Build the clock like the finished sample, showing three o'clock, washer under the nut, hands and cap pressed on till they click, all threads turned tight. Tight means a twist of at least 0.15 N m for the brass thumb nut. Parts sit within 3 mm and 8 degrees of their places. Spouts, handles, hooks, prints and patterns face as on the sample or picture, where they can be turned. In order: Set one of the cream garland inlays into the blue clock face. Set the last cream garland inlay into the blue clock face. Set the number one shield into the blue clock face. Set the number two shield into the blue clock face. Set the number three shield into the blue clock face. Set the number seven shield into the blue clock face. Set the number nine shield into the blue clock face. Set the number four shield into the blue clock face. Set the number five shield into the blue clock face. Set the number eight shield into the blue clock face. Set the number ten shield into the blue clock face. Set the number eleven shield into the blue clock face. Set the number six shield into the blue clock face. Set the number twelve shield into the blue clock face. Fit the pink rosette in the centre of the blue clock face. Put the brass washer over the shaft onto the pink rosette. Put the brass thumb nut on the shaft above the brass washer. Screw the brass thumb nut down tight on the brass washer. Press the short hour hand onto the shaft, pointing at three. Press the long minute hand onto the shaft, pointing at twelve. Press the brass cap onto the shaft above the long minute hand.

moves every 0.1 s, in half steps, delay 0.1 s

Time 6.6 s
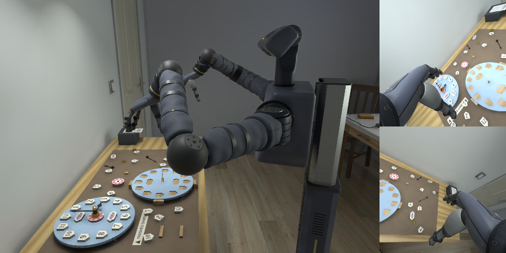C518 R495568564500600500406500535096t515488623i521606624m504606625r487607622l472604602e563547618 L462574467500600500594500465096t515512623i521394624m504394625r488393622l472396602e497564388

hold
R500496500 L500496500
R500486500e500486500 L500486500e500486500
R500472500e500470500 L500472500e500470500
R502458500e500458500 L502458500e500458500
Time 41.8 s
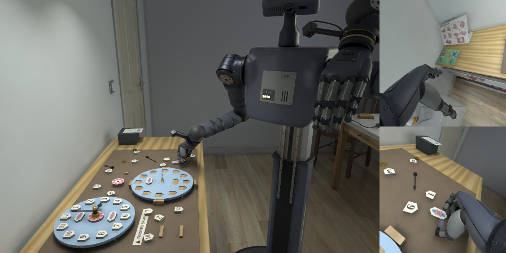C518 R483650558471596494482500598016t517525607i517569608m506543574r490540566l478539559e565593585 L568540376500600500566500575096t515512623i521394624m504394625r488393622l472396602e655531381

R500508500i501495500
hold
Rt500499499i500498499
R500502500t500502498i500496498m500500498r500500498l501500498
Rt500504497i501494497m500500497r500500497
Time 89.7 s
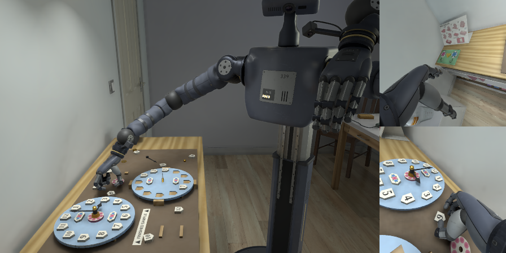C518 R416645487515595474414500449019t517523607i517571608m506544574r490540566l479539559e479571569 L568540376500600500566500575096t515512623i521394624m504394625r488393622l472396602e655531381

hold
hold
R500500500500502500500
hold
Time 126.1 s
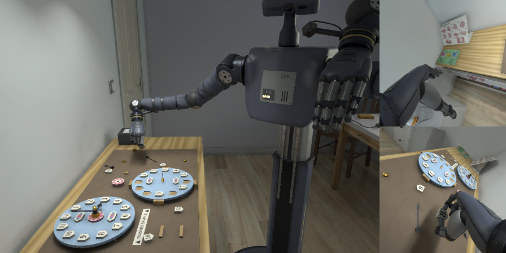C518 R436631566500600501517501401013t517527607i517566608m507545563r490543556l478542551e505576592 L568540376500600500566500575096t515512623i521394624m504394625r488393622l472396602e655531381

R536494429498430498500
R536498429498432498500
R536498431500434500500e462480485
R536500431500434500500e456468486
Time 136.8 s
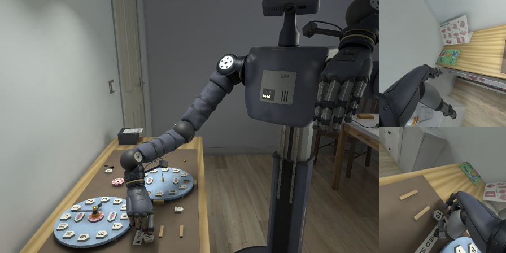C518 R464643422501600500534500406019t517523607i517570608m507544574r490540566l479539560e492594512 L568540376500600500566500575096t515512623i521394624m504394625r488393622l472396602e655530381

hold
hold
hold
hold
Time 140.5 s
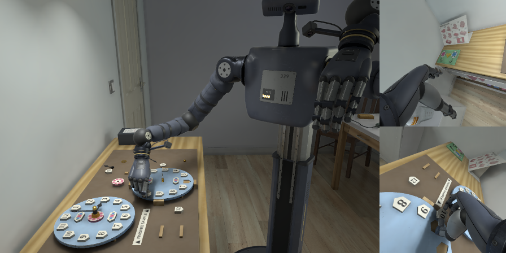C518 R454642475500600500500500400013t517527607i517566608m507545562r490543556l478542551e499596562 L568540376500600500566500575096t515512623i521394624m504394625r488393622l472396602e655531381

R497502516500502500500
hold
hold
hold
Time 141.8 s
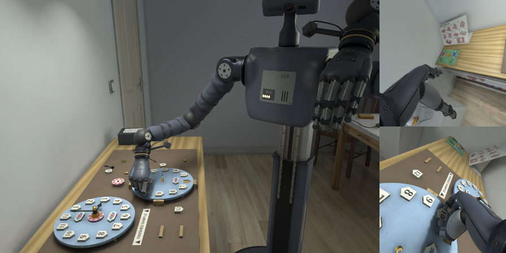C518 R454645480502600502497502400013t517527607i517566608m507545562r490543556l478542551e500596564 L569540376500600500566500575096t515512623i521394624m504394625r488393622l472396602e655531381

hold
R500500500t500503499i500497499
R500502500t500501500i500499500
Rt500498500i500502500
Rt500497500i500503500
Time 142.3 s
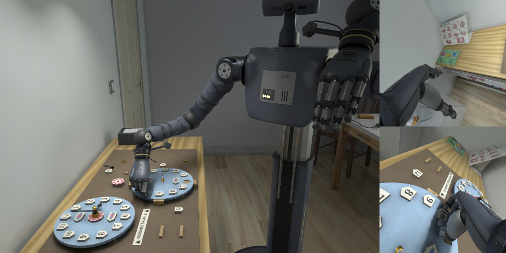C518 R454646480502600502497502400013t517527607i517566608m507545562r490543556l478542551e500596564 L568540376500600500566500575096t515512623i521394624m504394625r488393622l472396602e655531381

Rt500495501i500504500
Rt500497500
Rm500500501r500499501l500500501
R500494502i499502500
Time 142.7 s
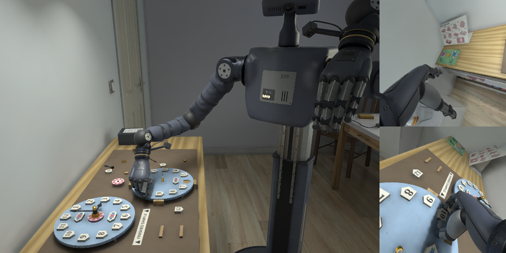C518 R454646480502600502497502400020t517522607i517569608m507545562r490543556l478542551e500596564 L568540376500600500566500575096t515512623i521394624m504394625r488393622l472396602e655531381

R500486502500502500500
R493480507500510500500m500499504r500499502l500500501
R485476516500522500500m500498507r500497503l501497503
R475478526500538500500t500501500m500498507r500499506l501499503
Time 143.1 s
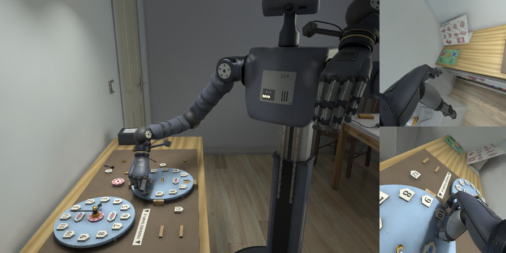C518 R453643480502600502494502400020t517522607i517571608m507545564r490542557l478542552e500595565 L568540376500600500566500575096t515512623i521394624m504394625r488393622l472396602e655531381

R467484537500552500500m500500506r500500504l501498505
R460490542500562500500m500501504r500500503
R458492546500566502500m500501503r500500502l500499504e539520507
R456494545500566502500r500500502l500500502e541526495
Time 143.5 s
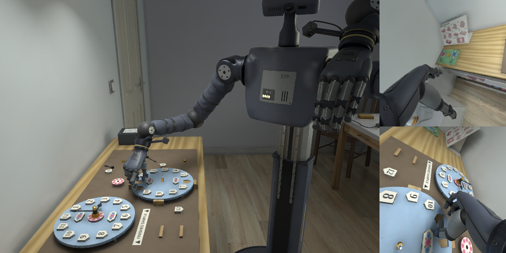C518 R445639489503600501454502411019t517523607i517571608m507544573r490541563l479539557e504596570 L568540376500600500566500575096t515512623i521394624m504394625r488393622l472396602e655531381

R457498548500568500500r500500502
R455498547500568500500r500500502l501500501
R455500547502568502500
R456500545502568502500
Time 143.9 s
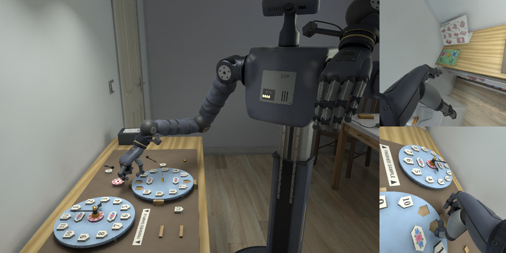C518 R436639499502600499417502445019t517523607i517571608m507544574r490540565l479539559e512601568 L568540376500600500566500575096t515512623i521394624m504394625r487393622l472396602e655531381

R458500546502568500500
R456500545502568500500
R456500545502568500500
R456500545502568500500
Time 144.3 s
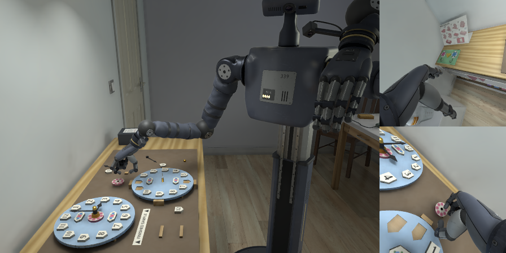C518 R427639509501600499400501492019t517523607i517571608m507544574r490541566l479539560e515606559 L568540376500600500566500575096t515512623i521394624m504394625r488393622l472396602e655531381

R456502545502568500500
R456502545502568500500
R456502545502568500500
R456506543502568500500
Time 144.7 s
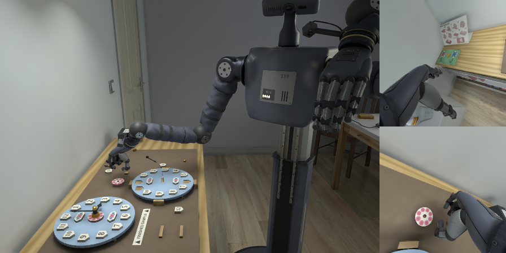C518 R417639520500600499409501542019t517523607i517571608m507544574r490541566l479539560e512608547 L568540376500600500566500575096t515512623i521394624m504394625r488393622l472396602e655531381

R456512543502568500500
R456514545502568498500
R456516545502566498500e436464459
R458516542502562500500e435456465
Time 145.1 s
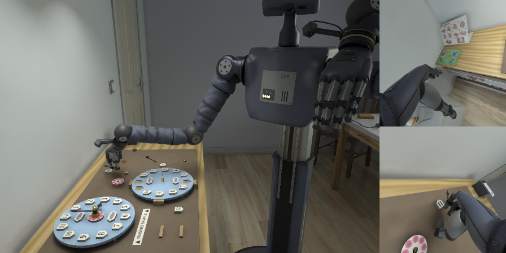C518 R408641530501600499441501581019t517523607i517571608m507544574r490541566l479539560e502604535 L569540376500600500566500575096t515512623i521394624m504394625r488393622l472396602e655531381

R465514537502556500500
R475508526500540500500
R485506516500524500500
R493502507
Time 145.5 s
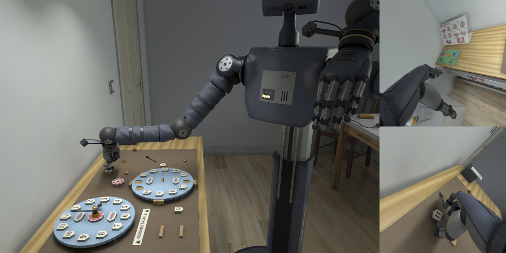C518 R402644536500600500471500596019t517523607i517571608m507544574r490541566l479539560e489595528 L568540376500600500566500575096t515512623i521394624m504394625r488393622l472396602e655530381

hold
R502500500502500500500
R502500500
R500500500500500500500
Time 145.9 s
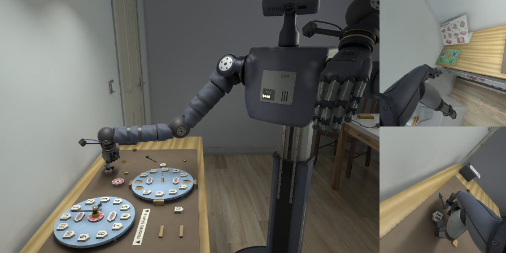C518 R401644537500600500476500597019t517523607i517571608m507544574r490541566l479539560e487593528 L568540376500600500566500575096t515512623i521394624m504394625r488393622l472396602e655531381

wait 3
R500504500
R500508500
R502514498
R502520498
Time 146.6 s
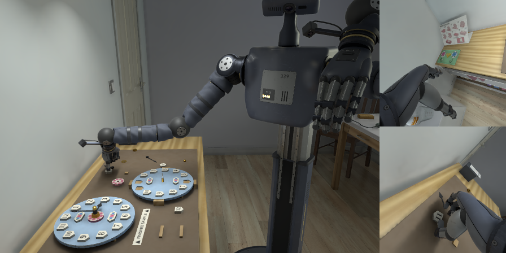C518 R401645537500600500476500597019t517523607i517571608m507544574r490541566l479539560e487593527 L568540376500600500566500575096t515512623i521394624m504394625r488393622l472396602e655531381

R502524498
R500522500t500504499i500496500
R500516500i500495500
R498508500t500504500
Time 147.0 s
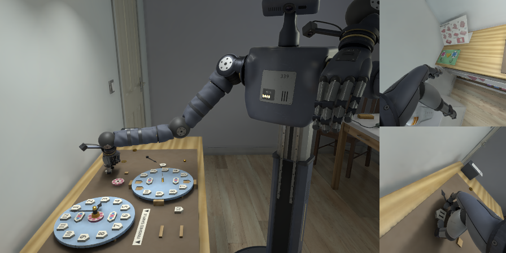C518 R401650537500600500476500597018t517524607i517571608m507544574r490541566l479539560e487593527 L568540376500600500566500575096t515512623i521394624m504394625r488393622l472396602e655531381

Ri500495500
Rt500498500i500499500
Rt500501499i501497499m500500499r500500499l500500498
Rt500504498i501495497m500500497r500500497
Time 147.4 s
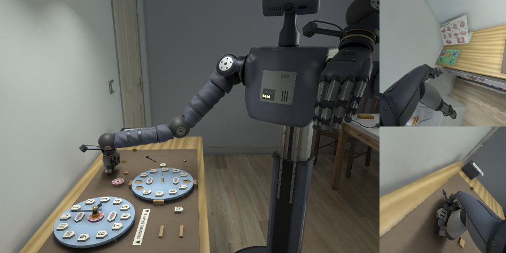C518 R401651537500600500476500597014t517526607i517566608m507544574r490541566l479539560e487593527 L569540376500600500566500575096t515512623i521394624m504394625r487393622l472396602e655530381

Rl501500497
Rt501506498i501494498m500500497r500500497
Rm500500497r500500497l501500497
Rm500500497
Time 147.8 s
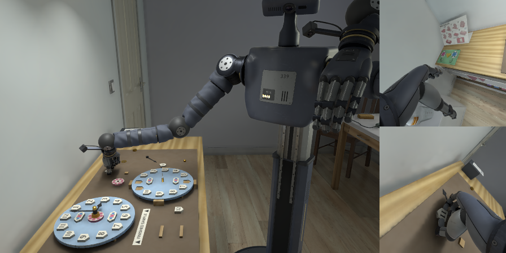C518 R401651537500600500476500597013t517527606i518566607m507544571r490540563l479539557e487593527 L568540376500600500566500575096t515512623i521394624m504394625r487393622l472396602e655531381

Rm500500497r500500497l500500498
R500494500m500500497r500500497l500500498
R502488500500498500500
R507480495500490500500m500500497r500501498l500501498
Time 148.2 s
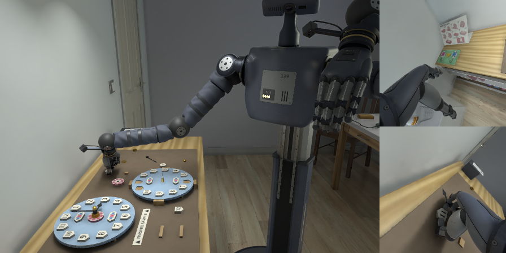C518 R401651537500600500476500597013t518527606i518566608m507544567r490540560l479539555e487593527 L569540376500600500566500575096t515512623i521394624m504394625r488393622l472396602e655531381

R512474488500478500500
R520472477500462500500
R529476471500448500500m500501498r499501499l500501499
R534480465500438500500
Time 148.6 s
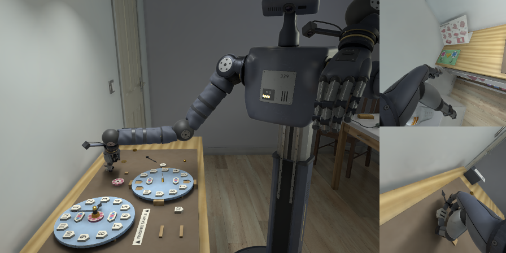C518 R404645534500600500461500592013t518527606i518566608m507544564r491541558l479540552e493598530 L568540376500600500566500575096t515512623i521394624m504394625r487393622l472396602e655530381

R537484462500434500500
R535486461500432500500r500501499l500501499e551526555
R535490461500432500500e545518560
R535494463500432500500
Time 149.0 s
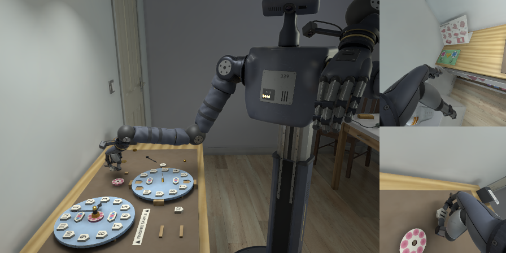C518 R411642526500600501422500563013t518527606i518566608m507545563r490542557l478541551e505606539 L569540376500600500566500575096t515512623i521394624m504394625r487393622l472396602e655531381

R537498462498432500500
R535498461498434500500
R535500463498434500500
R535500463500432500500
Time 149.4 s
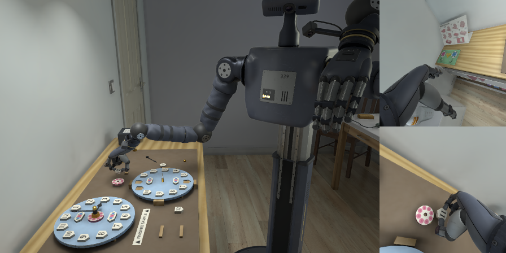C518 R419641518500600500402500517013t518527606i518566608m507545563r490542556l478542551e513607551 L568540376500600500566500575096t515512623i521394624m504394625r488393622l472396602e655531381

R535500463500432500500
R535500463498432500500
R535500463498432500500
R535500461498432500500
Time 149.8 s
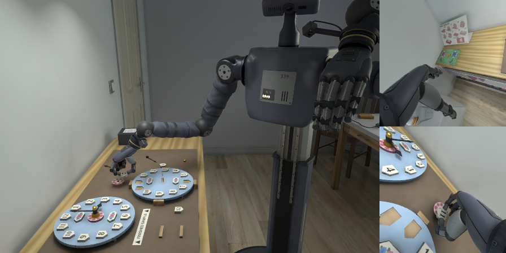C518 R427641509500600501406500467013t518527606i518566608m507545563r490542556l478542551e514604564 L568540376500600500566500575096t515512623i521394624m504394625r488393622l472396602e655531381

R535502461500434498500
R533504463500434498500
R533504463498432500500
R533504463498432500500
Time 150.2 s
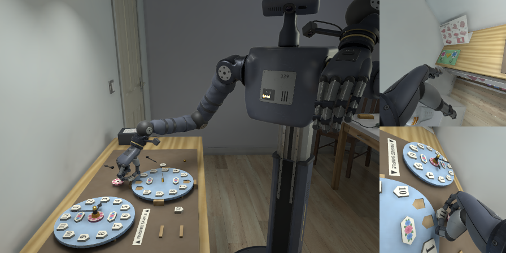C518 R434641501500600501433500425013t518527606i518566608m507545563r490542556l478542551e508597572 L568540376500600500566500575096t515512623i521394624m504394625r488393622l472396602e655531381

R532506465500434498500
R528504466500438500500
R525504470498446500500
R520504479500460500500
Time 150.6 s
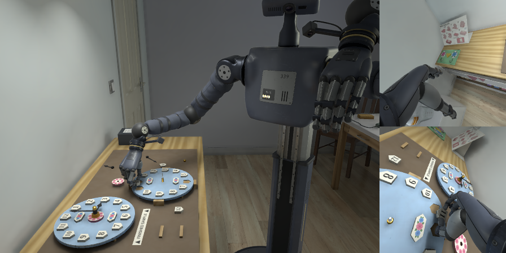C518 R441642494500600501472500404013t518527606i518566608m507545563r490542556l478542551e500591573 L568540376500600500566500575096t515512623i521394624m504394625r488393622l472396602e655531381

R512502488500476500500
R505500495500488500500
hold
hold
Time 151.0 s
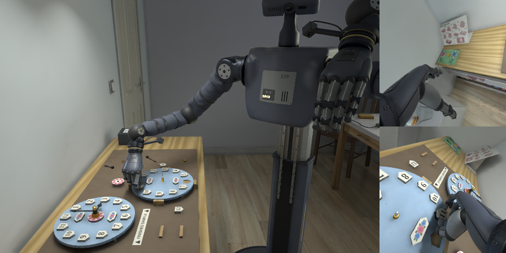C518 R445643489499600500498500400013t518527606i518566608m507545563r490542556l478542551e497590570 L568540376500600500566500575096t515512623i521394624m504394625r488393622l472396602e655531381

hold
hold
R498504500500500498500
R498506502501498496500
R500508500
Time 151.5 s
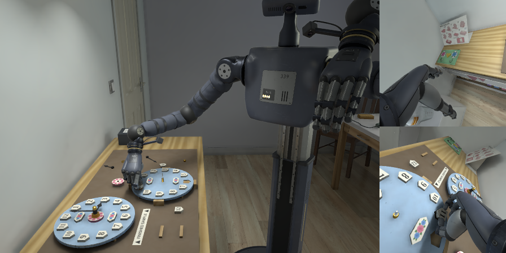C518 R444643489500600500498500400013t518527606i518566608m507545563r490542556l478542551e496590570 L569540376500600500566500575096t515512623i521394624m504394625r488393622l472396602e655531381

R500510500
R502508500
R502504500
R502502500
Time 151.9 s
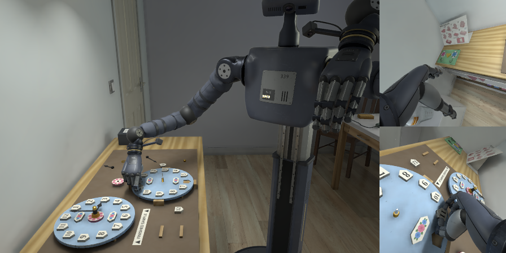C518 R445645489501600500499500400013t518527606i518566608m507545563r490542556l478542551e496591569 L568540376500600500566500575096t515512623i521394624m504394625r487393622l472396602e655531381

hold
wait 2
R500502500t500503499i500496499
Rt501500500i500499500
Rt500498500i500502500
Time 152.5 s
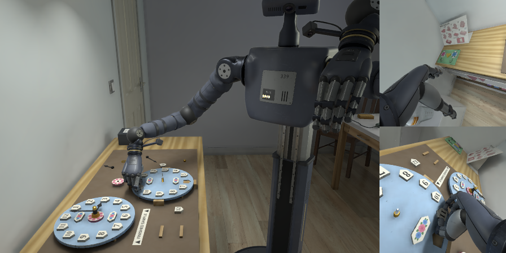C518 R445646489501600500499500400013t518527606i517566608m507545563r490542556l478542551e496591569 L568540376500600500566500575096t515512623i521394624m504394625r488393622l472396602e655531381

Rt500497501i500503500
Rt499496500i500504500
Rm500500501
Rm500499505r500498503l500500503
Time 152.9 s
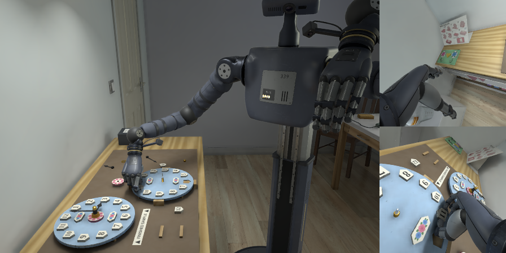C518 R445646489501600500499500400018t518524607i517570608m507545563r490542556l478542551e496591569 L568540376500600500566500575096t515512623i521394624m504394625r488393622l472396602e655531381

R500494500m500498507r500498506l501498505
R501488504m500498508r500498505l500498503
R505478517502498502500m500500506l501498505
R512474535501494506500i499500499m500501504r500500502
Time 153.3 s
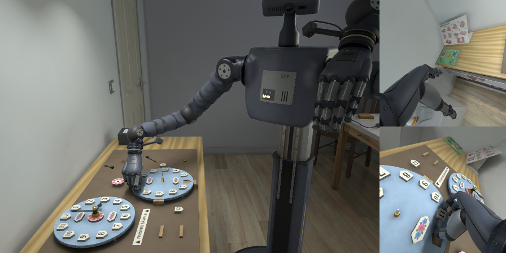C518 R445644490501600501499501400019t517523606i517571608m507543570r490540561l478540555e496590570 L568540376500600500566500575096t515512623i521394624m504394625r488393622l472396602e655531381

R520476560498490510500m500501503r500500502l501499504e527480557
R528482584498488512500r500500502l500500502e543476572
R532488599500486514500r500500502e556470578
R533494605500482514500r500500502e565470574
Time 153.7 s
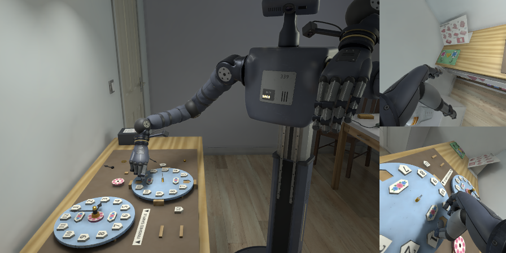C518 R449639505493600500507500400019t517523606i517571607m507544574r490540564l479539559e502586581 L568541376500600500566500575096t515512623i521394624m504394625r488393622l472396602e655531381

R533500605498482514500r500500502
R534502607498484514500
R534508607498484514500
R533514605498484514500
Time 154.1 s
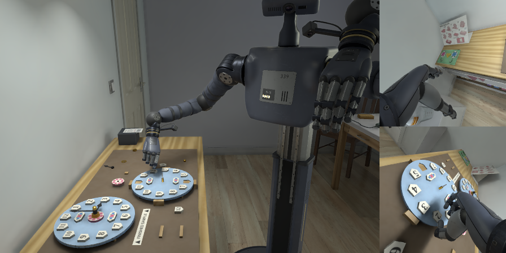C518 R456639527482598496519500402019t517523606i517571607m507544574r490540566l478539559e518580596 L568540376500600500566500575096t515512623i521394624m504394625r488393622l472396602e655531381

R530520596498484514500
R526522584498486512500
R518518560499490508500
R510512536499494504500
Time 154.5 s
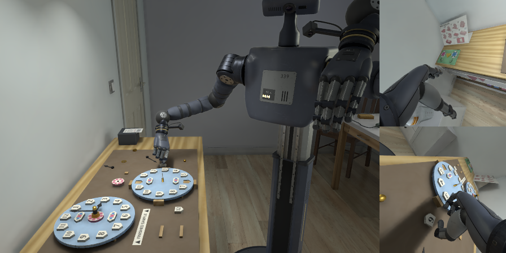C518 R463643547473596492530500404019t517523606i517571607m507544574r490540566l478539559e534578601 L569540376500600500566500575096t515512623i521394624m504394625r488393622l472396602e655531381

R503508517500496502500
hold
hold
hold
hold
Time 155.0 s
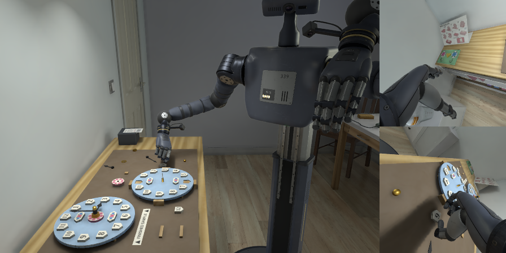C518 R463644550472596490532500405019t517523606i517571607m507544574r490540566l479539559e537578602 L568540376500600500566500575096t515512623i521394624m504394625r488393622l472396602e655531381

R500502500
R500508500
R500516500
R502522500
R502522500
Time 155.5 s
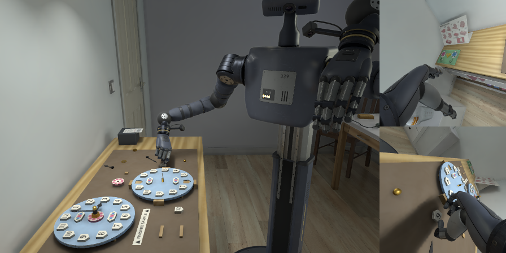C518 R463646550472596491532500405019t517523606i517571607m507544574r490540566l478539559e537579601 L568540376500600500566500575096t515512623i521394624m504394625r488393622l472396602e655531381

R500520500t500504500i500496500
R500516500t500505500
R500510500i500495500
Rt500503500i500495500
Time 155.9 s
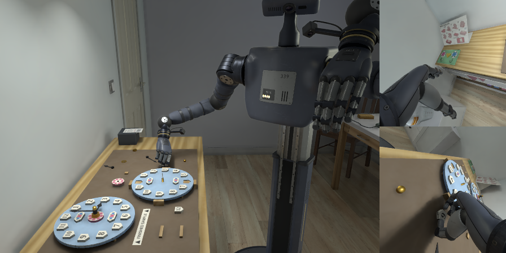C518 R463650550472596491532500405015t517526607i517568607m507544574r490540566l479539559e537581600 L568540376500600500566500575096t515512623i521394624m504394625r488393622l472396602e655531381

Rt500497500i500499500
Rt500500499i500498499m500500499r500500499
Rt500503498i500496498m500500497r500500497l501500497
Rt501506498i501496498
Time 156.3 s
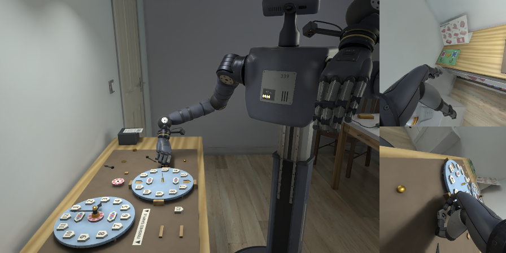C518 R464650550472596491532500405014t517526607i517566608m507544574r490540566l478539559e537581600 L569540376500600500566500575096t515512623i521394624m504394625r488393622l472396602e655531381

Rm500500497r500500497
Rt501506498i501494498m500500497r500500497l501500498
Rm500500497l500500498
R500500500i501493498m500500497r500500497l500500498
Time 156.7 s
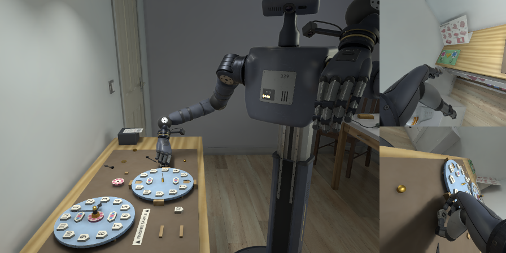C518 R463650550472596491532500405013t517527606i518566607m507544570r490540562l479539556e537581600 L568540376500600500566500575096t515512623i521394624m504394625r488393622l472396602e655531381

R500496500m500500497r500500497l500500498
R500488498
R506474489500502500500m500500497r500501498l500501498
R514462476500506500500
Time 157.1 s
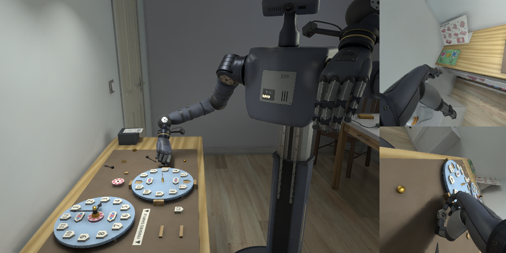C518 R464649550472596491532500405013t518527606i518566608m507544567r490540559l479539554e537580600 L568540376500600500566500575096t515512623i521394624m504394625r488393622l472396602e655531381

R528456456500510500500m500500497l500501498
R539456438500512500500m500501498r499501499
R547464425500514500500
R553476416500516500500
